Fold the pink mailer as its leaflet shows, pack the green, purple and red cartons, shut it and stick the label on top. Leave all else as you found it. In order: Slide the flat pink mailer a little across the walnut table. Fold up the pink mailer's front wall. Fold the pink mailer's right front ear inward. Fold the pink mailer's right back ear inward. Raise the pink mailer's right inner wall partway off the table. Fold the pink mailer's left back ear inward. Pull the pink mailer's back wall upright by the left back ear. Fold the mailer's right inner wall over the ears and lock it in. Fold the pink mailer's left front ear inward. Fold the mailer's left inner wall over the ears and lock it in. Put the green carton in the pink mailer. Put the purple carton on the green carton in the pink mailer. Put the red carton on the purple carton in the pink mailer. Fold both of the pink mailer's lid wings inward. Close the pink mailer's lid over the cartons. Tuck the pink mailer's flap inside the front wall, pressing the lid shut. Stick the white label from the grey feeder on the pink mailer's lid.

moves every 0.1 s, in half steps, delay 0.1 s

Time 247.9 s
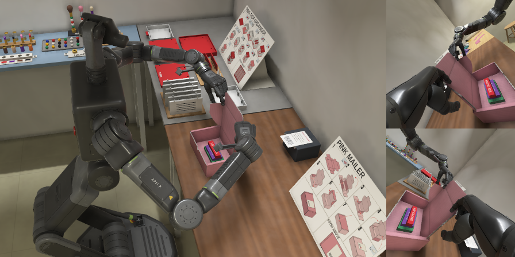C540 R546774560504586551497450586034t515513624i515580625m506544574r490540566l479539560e496767463 L529773617532586461453550573034t515487625i515419625m507457574r490460566l478461560e434754685

R504464474496504516500 L490476530493494517500
R510484470494506526500 L491498537490492526500
R510496474495506524500 L494506530490494524500
R503500488497504514500
hold
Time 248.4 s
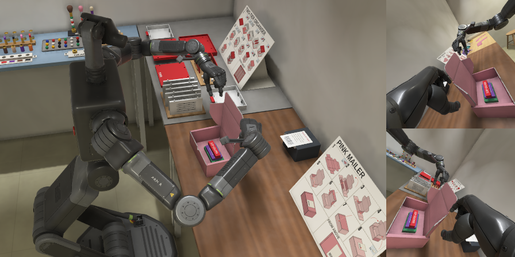C540 R548767554492588547507453588034t515513624i515581625m506544574r490540566l479539560e499762462 L526769625520588456443547567034t515487625i515419625m507457574r490460566l478461560e433751687

hold
R498498499
hold
hold
L500500500
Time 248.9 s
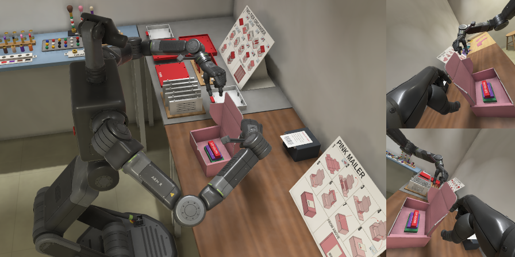C540 R548767554491588547509454588034t515513624i515581625m506544574r490540566l479539560e499762462 L526769625519588456442546567034t515487625i515419625m507457574r490460566l478461560e433751687

hold
hold
R499498497499500502500t500499500 L498498499499498504500t500501500
R510502496497504514500 L504502512494496515500i500499500
R522508498493508527500i500501500 L512508524490492526500
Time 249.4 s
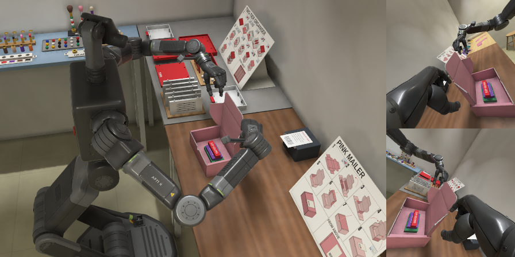C540 R548767553491588547509454588035t515513624i515581625m506544574r490540566l479539560e499762462 L526769625518588456442546567034t515487625i515419625m507457574r490460566l478461560e433751687

R530514506492510536500 L521512522487490532500t500501500
R528516511492510536500t500499500 L526512510488490534500t500501500i500499500
R517520516492510536500i500501500 L523514490488492534500e540496486
R508522518492510536500t500499500 L519518473488490534500t500501500i500499500
R500526522492510536500t500499500 L517520464487490533500t500501500i500499500
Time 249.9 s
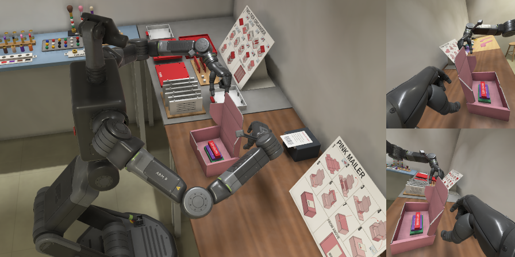C540 R554771555469585543528465590036t515512624i515582625m506544574r490540566l479539560e505760469 L531772628498585447426534557036t515488625i515418625m507457574r490460566l478461560e441751684

R495524522491510533500 L514518465488490530500
R494516515494506521500 L509510478493494519500
hold
L498498499
hold
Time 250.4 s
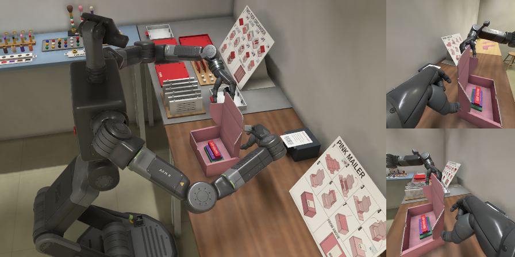C540 R553776560452578540540479589037t515511624i515582625m506544574r490540566l479539560e507761474 L534776621484578439416522550037t515489625i515417625m507457574r490460566l478461560e447752681

L498498499500500500500
hold
R501500498
hold
R499498497
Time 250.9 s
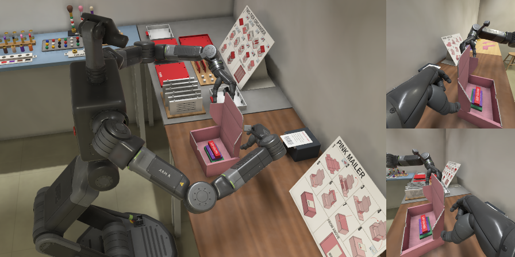C540 R553776559453578540540478589037t515511624i515582625m506544574r490540566l479539560e507761474 L534776621484578439416522550037t515489625i515417625m507457574r490460566l478461560e447752681

hold
hold
R488516508500498500500 L493516486502500501500
R479532520 L487532473502498501500
R471528518503508503500 L480528468496488500500
R470508510510520506500 L480510475486478497500
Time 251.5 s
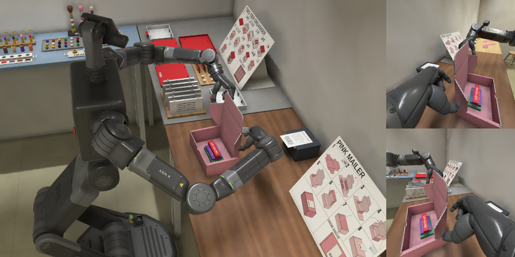C540 R551780562452578540539478589037t515511624i515582625m506544574r490540566l479539560e506763475 L533780618485578440416521549037t515489625i515417625m507457574r490460566l478461560e447754680

R471500503522522509500 L480500479476478495500
R476498506530516510500e462536476 L483496478469484492500
R482498508536504508500 L489498480467496487500
R485496511538494502500 L495496481469506481500
R486496514535486499500 L498496484472514478500
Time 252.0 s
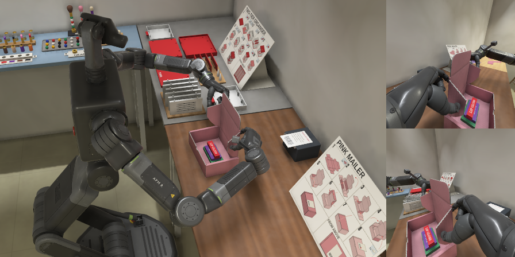C540 R545780565453563562551462577038t514510624i515582625m506544574r490540566l479539560e497772469 L529780612498562422413538532038t514490625i515417625m507457574r490460566l478461560e436761681

R487496512534482496500 L496496483476518475500e509548467
R479498504527482487500t501501500 L485500483485518472500t501499499e502538473
R469504496522484477500 L474504483496516468500
R463506491517488468500 L466506484503512465500t501497499
R461512489516490466500t500503500i501500500 L461510484508508464500t500497500
